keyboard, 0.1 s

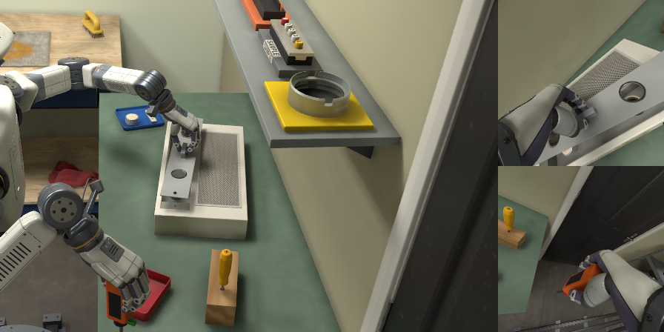R -147 879 807, 0 100 0, 97 0 -24, 35, tips 20 22 124, 21 73 126, 4 72 125, -13 70 121, -28 68 109. L -91 1039 1553, 0 100 0, -100 0 0, 9, tips 15 -34 124, 24 -58 126, 7 -59 126, -10 -41 57, -21 -40 52. Base. Camera 1179, 6 57 82, 99 -10 0

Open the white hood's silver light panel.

R> x15 L> d15 f1 s9 e2 x9
